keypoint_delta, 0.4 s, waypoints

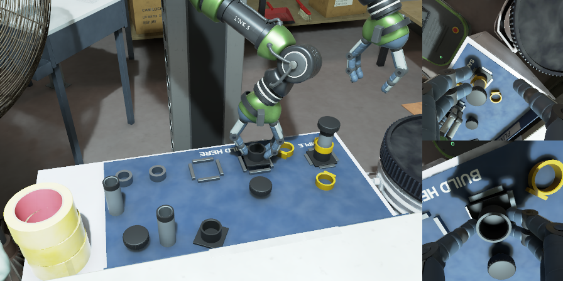R 106 614 732, 1 100 0, 100 -1 -4, 33, tips 0 -25 145, 12 25 146, -12 24 147. L 353 465 793, -1 100 0, 69 0 -72, 52, tips 0 35 146, 12 -34 147, -12 -34 147. Base. Camera 663, 0 63 78, 100 0 0

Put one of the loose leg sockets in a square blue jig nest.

R500516500516499499487499503t500510497i500491498m500491498 L500500500503500496497500503t500500500i500500500m500500500
